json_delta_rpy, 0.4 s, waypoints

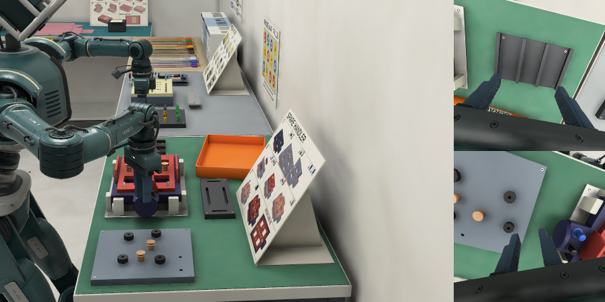R 365 -227 99, -1 2 -100, -50 86 2, 30. L 349 386 139, 1 0 -100, 2 100 0, 86. Base. Camera 427 -1732 763, 9 94 -34, 100 -9 2

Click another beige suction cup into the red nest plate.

{"right": {"position": {"x": 18.3, "y": -103.1, "z": -40.0}, "rotation": {"roll": -0.6, "pitch": 0.1, "yaw": 0.0}}, "left": {"position": {"x": 0.1, "y": -0.1, "z": -0.1}}, "base": {"forward": -0.1, "left": -0.1, "turn_left": 0.0}}
